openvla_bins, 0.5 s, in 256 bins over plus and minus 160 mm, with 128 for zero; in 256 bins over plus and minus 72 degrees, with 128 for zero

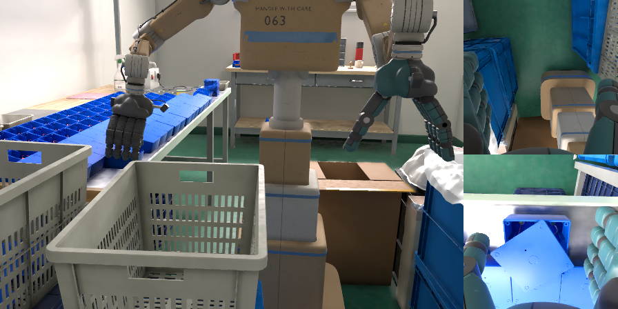R -338 -29 1502, -13 95 27, -12 25 -96, 146, tips 0 -88 181, 43 83 184, 14 83 184, -14 83 184, -43 83 184. L 357 -25 967, -1 96 27, -99 -4 12, 156, tips 0 97 180, 43 -93 183, 14 -93 183, -14 -93 183, -43 -93 183. Camera 1204, 1 -96 -27

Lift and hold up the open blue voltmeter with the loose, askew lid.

125 146 134 128 128 128 214 128 132 127 128 122 128 128 122 128 128 122 128 128 122 128 128 128 128 128 128 128 255 128 128 128 128 128 128 128 128 128 128 128 128 128 128 128
